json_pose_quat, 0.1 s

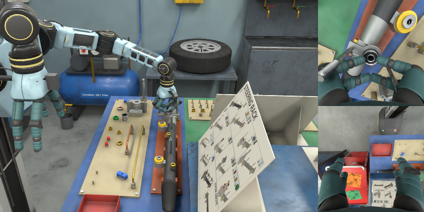R 308 -361 411, 0 0 -100, 0 100 0, 112, tips 19 -66 131, 19 66 131, -19 66 131, -19 -66 131. L 553 323 74, 0 0 -100, -88 -47 0, 19, tips 19 17 110, 19 -18 110, -19 -7 104, -19 6 104. Base. Camera 594 -893 757, -5 88 -47, 100 6 0
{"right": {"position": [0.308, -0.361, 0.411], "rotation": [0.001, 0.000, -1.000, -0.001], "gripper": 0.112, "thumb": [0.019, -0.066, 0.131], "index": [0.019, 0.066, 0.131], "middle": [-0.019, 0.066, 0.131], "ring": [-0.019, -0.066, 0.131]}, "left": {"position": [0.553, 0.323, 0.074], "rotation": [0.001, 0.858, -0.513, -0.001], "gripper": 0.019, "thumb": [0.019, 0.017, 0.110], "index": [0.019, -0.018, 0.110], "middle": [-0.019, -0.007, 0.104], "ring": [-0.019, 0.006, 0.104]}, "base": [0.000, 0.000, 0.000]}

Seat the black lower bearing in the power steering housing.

{"left": {"position": [0.553, 0.323, 0.069], "gripper": 0.004, "thumb": [0.019, 0.009, 0.105], "index": [0.019, -0.004, 0.100], "middle": [-0.019, -0.006, 0.103], "ring": [-0.019, 0.005, 0.103]}}
